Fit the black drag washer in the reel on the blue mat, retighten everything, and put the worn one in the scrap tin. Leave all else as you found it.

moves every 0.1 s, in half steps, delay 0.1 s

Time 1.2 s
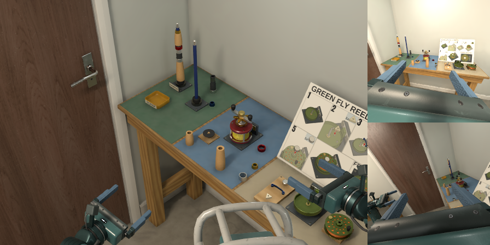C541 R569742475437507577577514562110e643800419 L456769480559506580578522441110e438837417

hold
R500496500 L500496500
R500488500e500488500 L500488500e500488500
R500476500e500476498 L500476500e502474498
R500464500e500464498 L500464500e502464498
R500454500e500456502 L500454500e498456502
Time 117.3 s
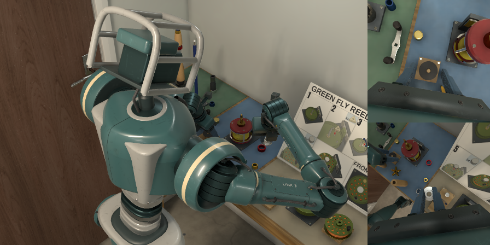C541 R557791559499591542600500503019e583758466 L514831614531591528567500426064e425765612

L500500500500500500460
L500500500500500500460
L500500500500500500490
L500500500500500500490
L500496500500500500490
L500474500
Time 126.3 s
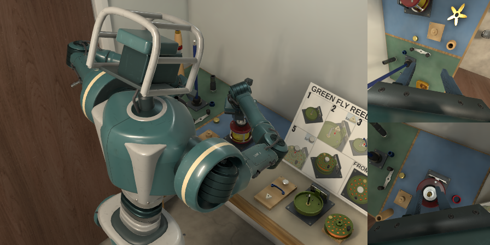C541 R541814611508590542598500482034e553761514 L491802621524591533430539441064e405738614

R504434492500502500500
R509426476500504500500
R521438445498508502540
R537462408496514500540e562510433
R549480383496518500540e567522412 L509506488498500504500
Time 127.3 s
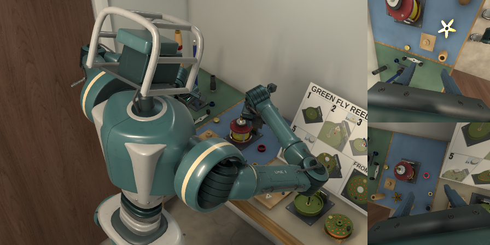C541 R557794573516591538593499463080e577761484 L498808610516596522427526437064e418745617

R551486377496520498500 L559548419473500519500
R551486381498518498500 L546558434479500515500
R542488396498516500500 L528560460485500509500
R530492422498512500500 L511554483
R519496453498508500500 L500538498
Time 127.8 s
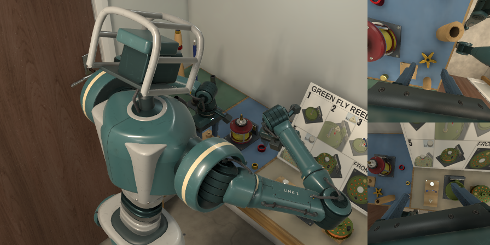C541 R570790542523591533585498447110e584758455 L512822592500600500425500434064e442756617

R507500480 L498518500
hold
hold
L500500502
L500510502500502500500
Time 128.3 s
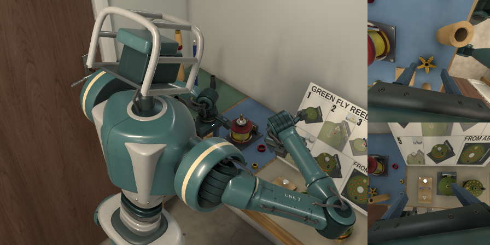C541 R573790536525592532583497444110e584757448 L512827591500600500425500434064e442759616

L500528502500506500500
L500538502500508500500
L500536502
L500526500
L500512500
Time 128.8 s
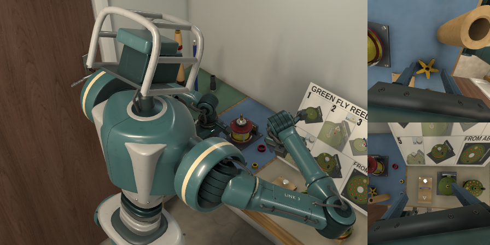C541 R573790536525592532583497444110e584757449 L512834592500600500422500437064e443761615

hold
hold
L500500500500500500460
L500500500500500500460
L500500500500500500460
L500500500500500500460
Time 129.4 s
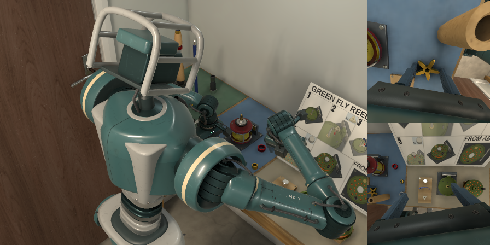C541 R573790536525592532583497444110e584757449 L512835592500600500422500437053e443762614

L500500500500500500490
L500500500500500500490
L500484500500500500490
L500458500
L502432502
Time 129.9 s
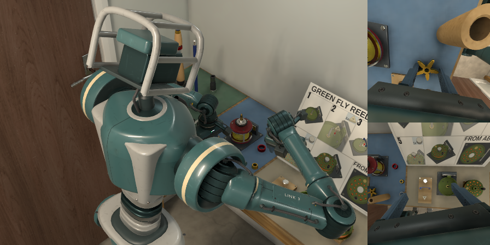C541 R573790536525592532583497444110e584757449 L512833592500600500422500437049e443761615

L504416502500498500500
L520406509500486500500
L541406520500470502500
L564408532500452502500
L582416543500438500500
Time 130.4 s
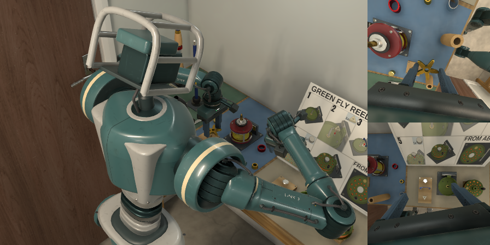C541 R573790536525592532583497444110e584757449 L518809595500600500433500426049e445753618

L593442549500430500500
L603474554502422500500
L590502545502432500500
L560522531502456500500
L529524518502478498500
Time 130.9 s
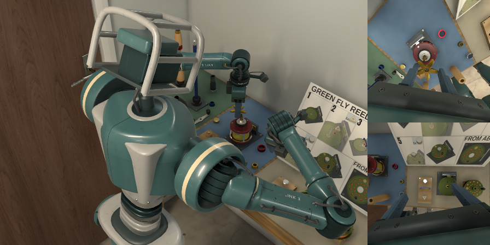C541 R573790536525592532583497444110e584757449 L542800607499600499489499401049e465749614

L510514507502492498500
hold
hold
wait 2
L498502500
L498504498
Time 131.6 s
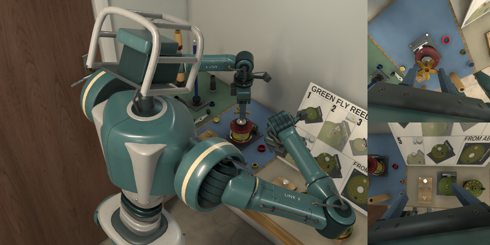C541 R573790536525592532583497444110e584757449 L544803608500600500495500400049e469750612

L498512498
L498518500
L500520500
L500518500
L500518500
